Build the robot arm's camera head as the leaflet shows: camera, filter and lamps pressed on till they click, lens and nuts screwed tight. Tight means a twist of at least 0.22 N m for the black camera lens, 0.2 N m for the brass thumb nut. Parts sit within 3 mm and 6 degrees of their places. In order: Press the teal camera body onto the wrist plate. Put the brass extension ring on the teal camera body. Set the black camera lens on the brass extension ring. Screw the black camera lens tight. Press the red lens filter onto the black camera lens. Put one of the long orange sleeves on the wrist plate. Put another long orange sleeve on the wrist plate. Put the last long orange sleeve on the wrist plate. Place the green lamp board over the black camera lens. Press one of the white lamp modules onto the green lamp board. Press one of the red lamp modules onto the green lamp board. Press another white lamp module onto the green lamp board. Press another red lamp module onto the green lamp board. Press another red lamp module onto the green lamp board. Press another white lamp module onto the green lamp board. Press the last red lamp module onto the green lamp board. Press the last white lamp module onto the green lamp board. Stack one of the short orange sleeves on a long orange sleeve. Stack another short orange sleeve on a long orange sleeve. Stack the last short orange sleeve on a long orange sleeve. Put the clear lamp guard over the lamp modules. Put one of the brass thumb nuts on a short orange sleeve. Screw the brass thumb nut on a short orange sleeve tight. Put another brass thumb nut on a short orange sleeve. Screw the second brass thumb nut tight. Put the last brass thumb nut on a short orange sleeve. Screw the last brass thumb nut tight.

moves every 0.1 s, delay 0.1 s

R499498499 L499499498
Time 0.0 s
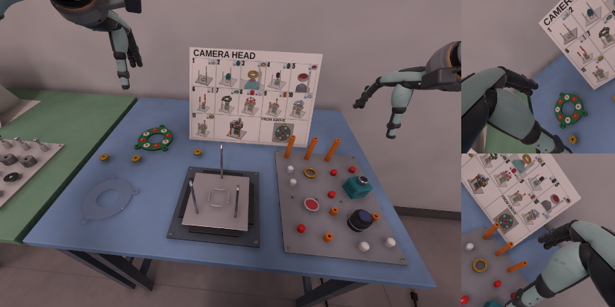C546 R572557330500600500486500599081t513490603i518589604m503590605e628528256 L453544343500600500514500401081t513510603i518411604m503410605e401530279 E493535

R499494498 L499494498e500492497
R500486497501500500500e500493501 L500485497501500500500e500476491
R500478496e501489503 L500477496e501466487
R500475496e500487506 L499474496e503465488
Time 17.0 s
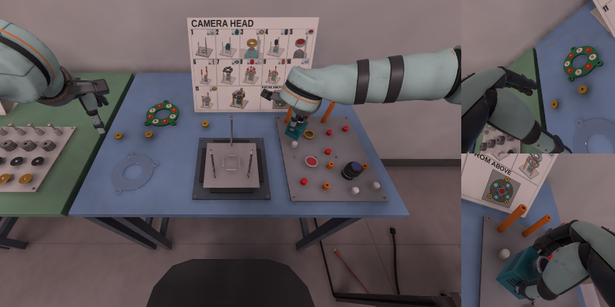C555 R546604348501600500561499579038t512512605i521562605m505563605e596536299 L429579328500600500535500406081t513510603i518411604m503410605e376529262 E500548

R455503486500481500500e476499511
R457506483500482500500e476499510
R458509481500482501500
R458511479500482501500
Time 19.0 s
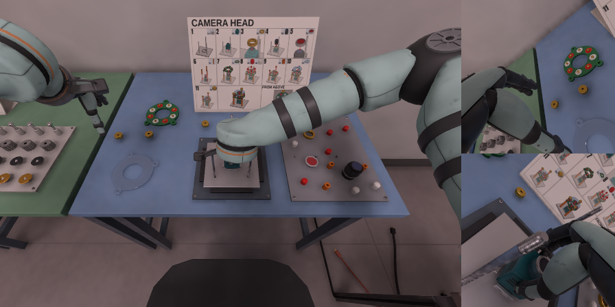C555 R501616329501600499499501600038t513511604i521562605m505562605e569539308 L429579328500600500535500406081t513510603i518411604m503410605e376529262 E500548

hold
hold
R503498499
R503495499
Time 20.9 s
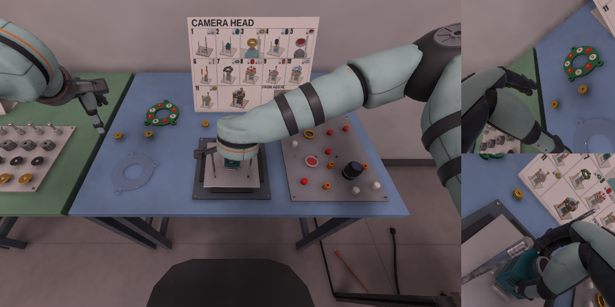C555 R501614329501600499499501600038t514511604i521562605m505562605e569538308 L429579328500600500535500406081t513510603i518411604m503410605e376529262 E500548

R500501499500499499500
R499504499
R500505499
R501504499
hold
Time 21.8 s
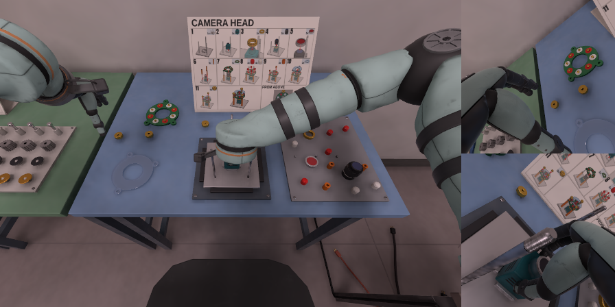C555 R501616329502600499498501600038t514511604i521562605m505562605e568539308 L429579328500600500535500406081t513510603i518411604m503410605e377529262 E500548

R501503498
R501504498
Rt500523495i498487497
R502503499499500500500
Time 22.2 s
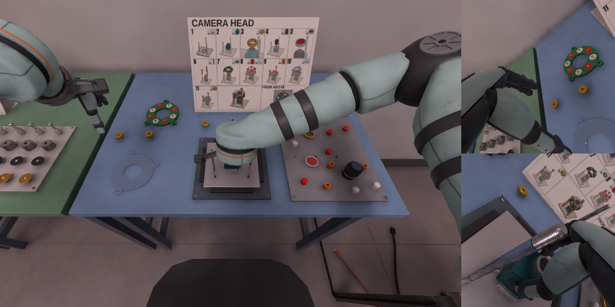C555 R501618329502600499498501600038t514511604i521562605m505562605e568540309 L429579328500600500535500406081t513510603i518411604m503410605e377529262 E500548

hold
R502503498t500518498i499491499m500492498
Rt500506500i500497500m500497500
Rt500499500i500501500m500501500
Rt500499500i500501500m500501500
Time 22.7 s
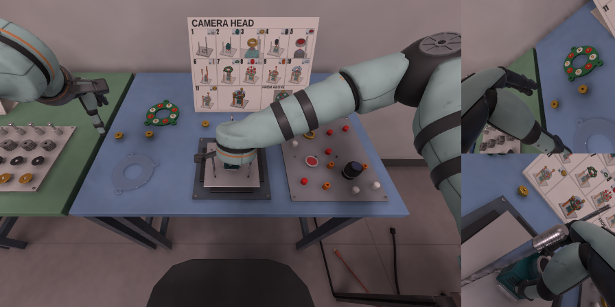C555 R501618329502600499498501600039t513511605i520563605m505562605e568540309 L429579328500600500535500406081t513510603i518411604m503410605e377529262 E500548

Rt500498500i500502500m500502500
Rt500498500i500502500m500502500
Rt500495500i500507500m500507500
Rt500495500i500509500m500510500
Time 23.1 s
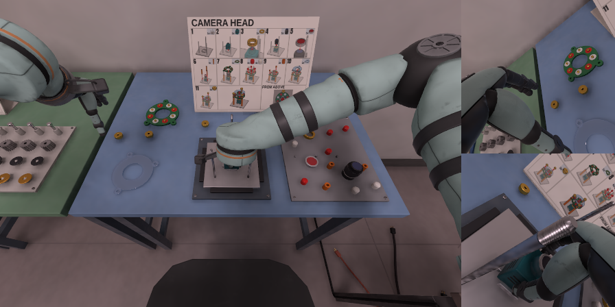C555 R501619328502600498498502600044t513508605i520565605m505565605e568541309 L429579328500600500535500406081t513510603i518411604m503410605e376529262 E500548

Rt499497500m500508500
Rm500504500
hold
hold
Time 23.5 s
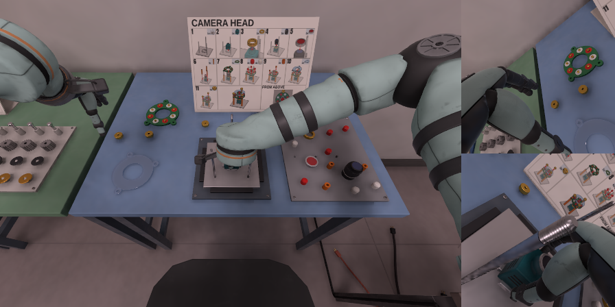C555 R501619329502600498498502600057t513504605i520574605m505574605e568541309 L429579328500600500535500406081t513510603i518411604m503410605e377529262 E500548

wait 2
R501488499
R503476500
R512470503500502500500
R523472506500504500500t500503500i500498500m500498500
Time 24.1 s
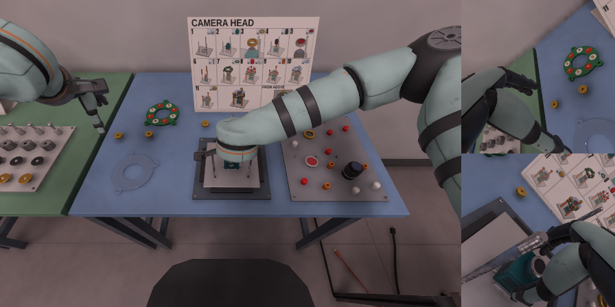C555 R501614329502600498498502600057t513504605i520574605m505574605e569537308 L429579328500600500535500406081t513510603i518411604m503410605e377529262 E500548

R535486511500505500500t500504500
R544500515501506500500t500502500e537504491
R548507516501506500500t500503500i500499500m500498500e539507489
R548508515500506500500t500501500m500499500e536505487
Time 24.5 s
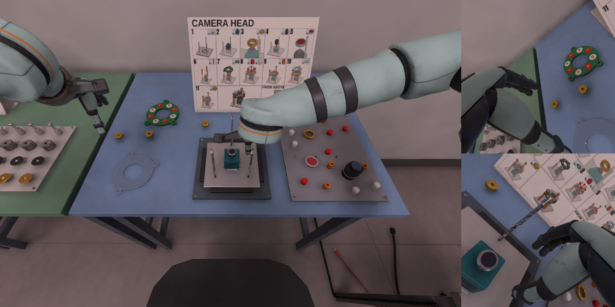C555 R515608334501600499505501600053t513507605i520572605m505572605e582534305 L429579328500600500535500406081t513510603i518411604m503410605e377529262 E500548

R547508515500507500500t499500500e534505486
R547507515501507500500t500499500
R547507515501507500500
R547508515501507500500
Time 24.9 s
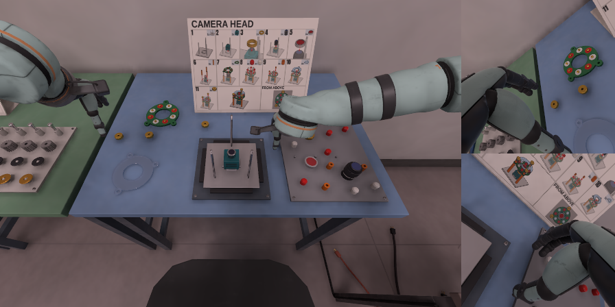C555 R536612341501600499515501599052t512507605i520572605m505571605e597536299 L429579328500600500535500406081t513510603i518411604m503410605e376529262 E500548

R547508515501506500500
R546508517501506500500
R542509522501507500500
R536510527501507500500
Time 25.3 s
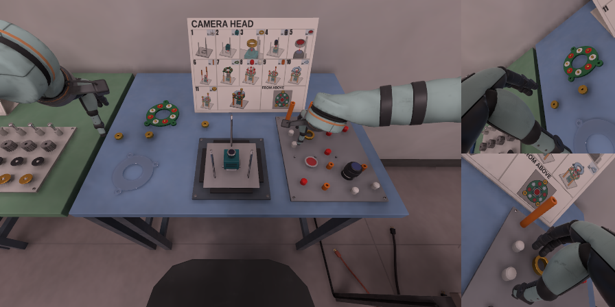C555 R556616349500600500525500597052t513507605i520572605m505571605e608538292 L429579328500600500535500406081t513510603i518411604m503410605e376529262 E500548

R524508526500506500500
R513506522500504500500
R505502512
hold
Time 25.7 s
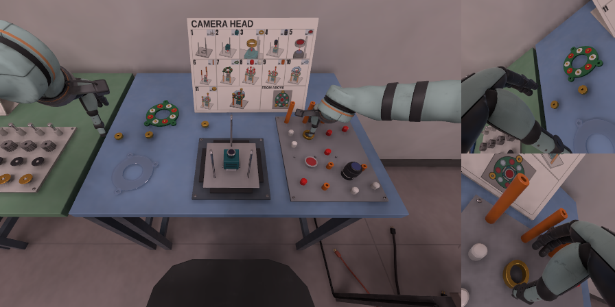C555 R567621360500600499533501594052t513507605i520572605m505571605e608542292 L429579328500600500535500406081t513510603i518411604m503410605e376529262 E500548

R500498499
hold
R499500498
R498505495501500500500
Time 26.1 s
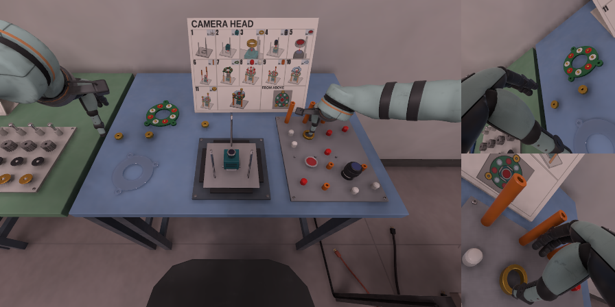C555 R568621362500600500533500594052t513507605i520572605m505571605e608543292 L429579328500600500535500406081t513510603i518411604m503410605e376529262 E500548

R497510491
R498512492
R500512496
R500507498
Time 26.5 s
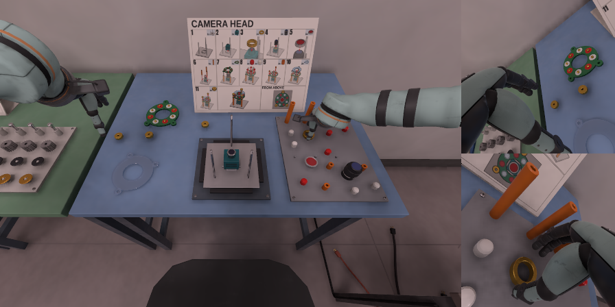C555 R567625359500600501533500594052t513507605i520572605m505571605e608545292 L429579328500600500535500406081t513510603i518411604m503410605e376529262 E500548

hold
hold
Rt500502500i500498500m500497500
Rt500505500i500495500m500495500
Rm500495500
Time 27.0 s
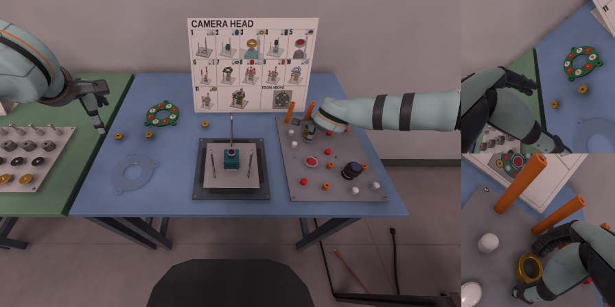C555 R567627359500600500533500594050t513508605i520571605m505570605e608546293 L429579328500600500535500406081t513510603i518411604m503410605e376529262 E500548

Rt500505500i500495500m500495500
Rt500504500i500495500m500495500
Rt500504500i500495500m500495500
Rt500504500i500495500m500495500
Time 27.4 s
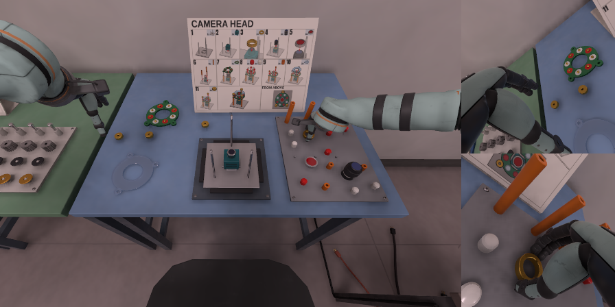C555 R567627359500600500533500594038t513513605i520565605m505564605e608546293 L429579328500600500535500406081t513510603i518411604m503410605e376529262 E500548

Rt500504500i500494500m500495500
Rt500499500i500494500m500500499
Rt500501500i500499500m500499500
Rt500506499i499499499m500497499
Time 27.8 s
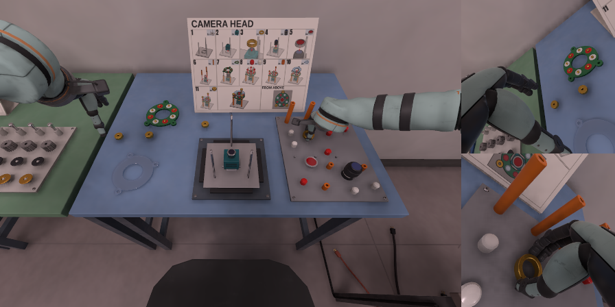C555 R567627359500600501533500594034t513514605i521559606m505561605e608546293 L429579328500600500535500406081t513510603i518411604m503410605e376529262 E500548

Rt501511498i499498499m500495499
Rt500508499m500496499
Rt500508499i500496500
hold
